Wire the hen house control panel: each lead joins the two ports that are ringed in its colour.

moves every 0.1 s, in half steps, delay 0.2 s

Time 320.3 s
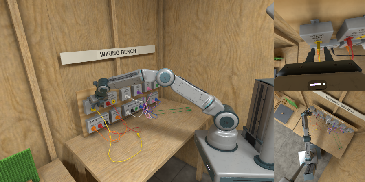C518 R424599490457577546573500568030e538539454

R605542500497518497500
R604548505497520497500
R603552507497522497500e543462489
R603550507497520497500
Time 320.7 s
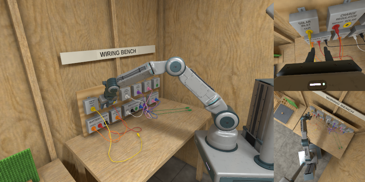C518 R443603487462578549579500561030e550527450

R605550507497520497500
R605550507496520499500
R604550505496520499500
R601552507497520497500
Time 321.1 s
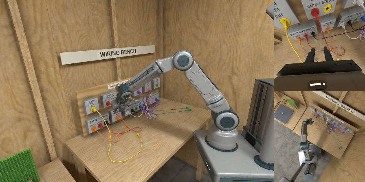C518 R464613489471580553587500549030e558520447

R597560507497518497500
R586570505498516499500
R571584505498514499500
R550594502498510499500e460526498
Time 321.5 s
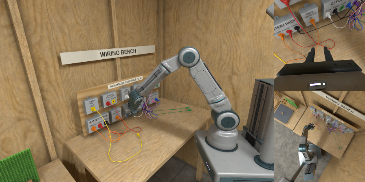C518 R484624490478581554593500538030e561517445

R527594501498506499500
R513582501
R504562501
R501540498
